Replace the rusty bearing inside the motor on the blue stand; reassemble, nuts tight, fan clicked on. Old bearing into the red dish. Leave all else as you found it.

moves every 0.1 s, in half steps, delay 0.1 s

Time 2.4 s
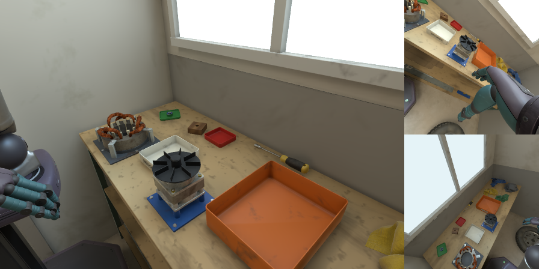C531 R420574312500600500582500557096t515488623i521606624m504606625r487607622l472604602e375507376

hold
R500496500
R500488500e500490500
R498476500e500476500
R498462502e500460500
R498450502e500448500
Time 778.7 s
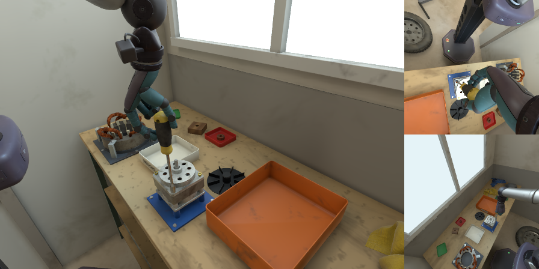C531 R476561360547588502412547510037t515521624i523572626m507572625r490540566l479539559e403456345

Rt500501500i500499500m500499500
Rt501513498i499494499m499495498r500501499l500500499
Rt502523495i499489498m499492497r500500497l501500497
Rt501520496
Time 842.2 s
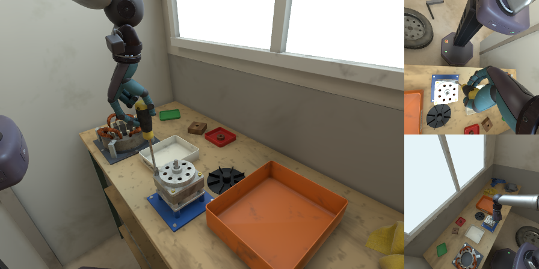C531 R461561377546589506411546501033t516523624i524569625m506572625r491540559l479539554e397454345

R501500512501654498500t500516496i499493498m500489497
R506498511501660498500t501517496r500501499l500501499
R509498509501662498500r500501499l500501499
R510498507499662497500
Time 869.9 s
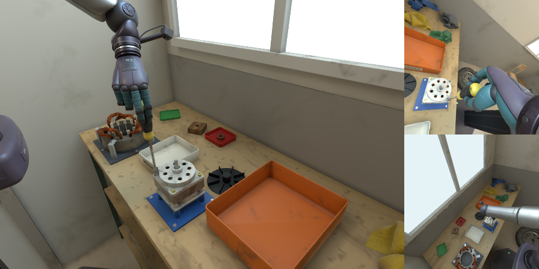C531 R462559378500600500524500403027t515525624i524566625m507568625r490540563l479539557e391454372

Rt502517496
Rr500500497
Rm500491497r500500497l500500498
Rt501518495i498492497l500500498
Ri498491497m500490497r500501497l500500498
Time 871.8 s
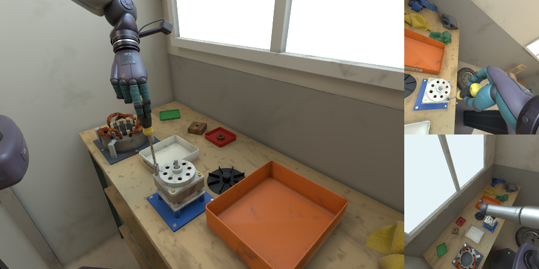C531 R462556378500600500524500403026t515525625i523565625m506568626r490543556l478542551e389453370

R500440496500458500500
R504410495500422500500
R511402494500392500500
R525422494500370500500
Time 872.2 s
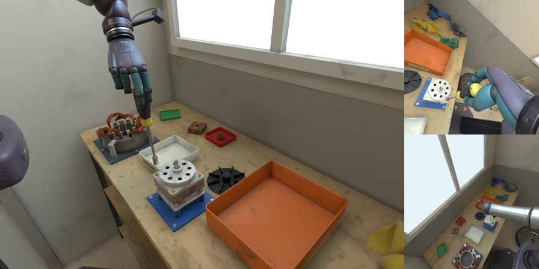C531 R463548378499600500546500411026t515525625i523565625m506568626r490543556l478542551e383451366

R536452494500362500500
R538478493501372498500
R536492494501390498500
R533496495502406496500
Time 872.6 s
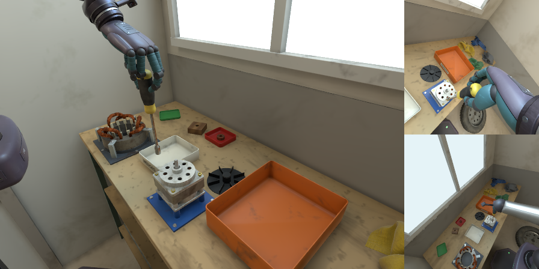C531 R467541378498600500588502453026t515525624i523565625m506568626r490543556l478542551e370449355

R531496494501418498500
R529496494501424498500
R527496493501426498500
R527498493499428497500
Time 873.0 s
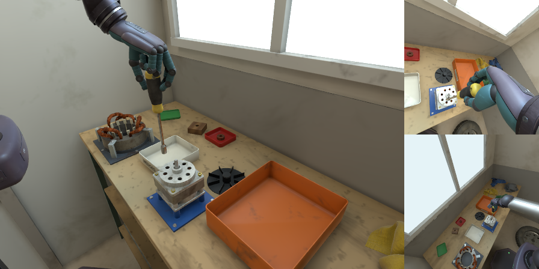C531 R472540377498600500600502502026t515525625i523565625m506568626r490543556l478542551e368449353

R527498495499430497500
R528498495502426496500
R530496496501418498500e562506504
R532496497503408497500
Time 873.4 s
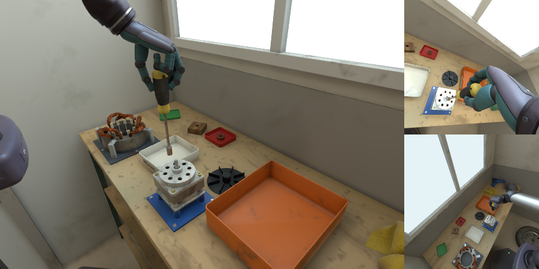C531 R476541376498600499592502538026t515525624i523565625m506568626r490543556l478542551e373449355

R539496496503396497500
R544496496503378499500
R550496496503362499500
R553498494503350499500
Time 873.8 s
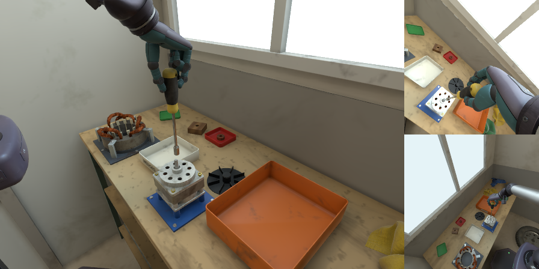C531 R481540376499600499559502581026t515525624i523565625m506568626r490543556l478542551e386451355

R553500494503346499500
R551502490502346501500
R544510491502356501500
R532526493502378501500
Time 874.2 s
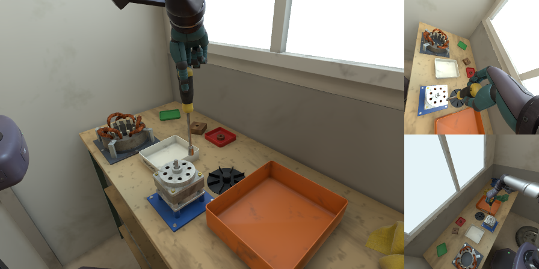C531 R490540375500600498484502599026t515525624i523565625m506568626r490543556l478542551e411460352

R520540494502402501500
R509546495500430500500
R501548498500448500500
R498546499500460500500
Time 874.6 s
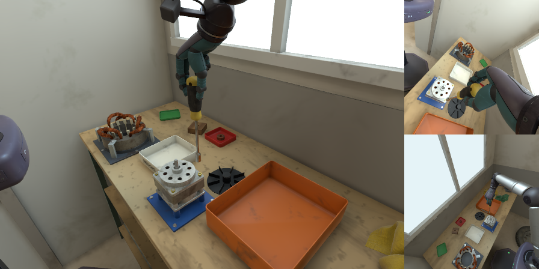C531 R494546375501600499438501578026t515525625i523565625m506568626r490543556l478542551e428473351

R497544501499466502500
R497542501500468500500
R497538501500472500500
R498528499
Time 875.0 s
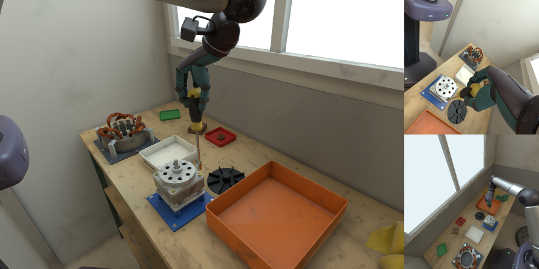C531 R494553375500600499424501565026t515525624i523565625m506568626r490543556l478542551e432478353

R498516499
R496508498
R496502500500498500500
R496500500i499492498m500490496
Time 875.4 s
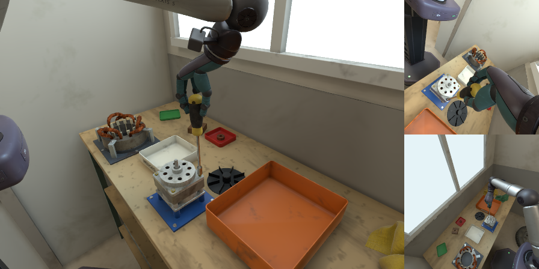C531 R494556375500600499420501560026t515525625i523565625m506568626r490543556l478542551e434480353

hold
hold
R498498499
hold
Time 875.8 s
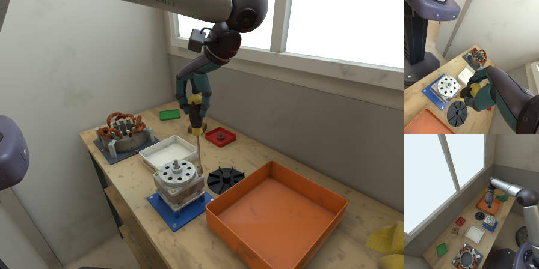C531 R494556375500600499420501560026t515525625i524566625m507568625r490543556l478542551e434480353

hold
R495500502
R495502502
hold
R495500502
